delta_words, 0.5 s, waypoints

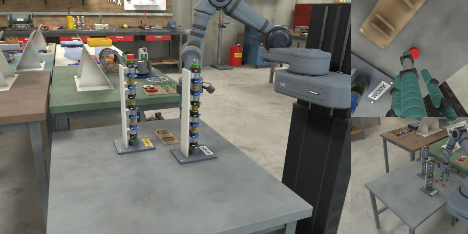R 70 454 1187, 2 100 -1, -26 2 97, 48. Base. Camera 529, 0 34 94, 100 -1 0

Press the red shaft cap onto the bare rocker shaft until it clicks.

R down 55 away 6 tipaway 1 tipleft 1 B500500500
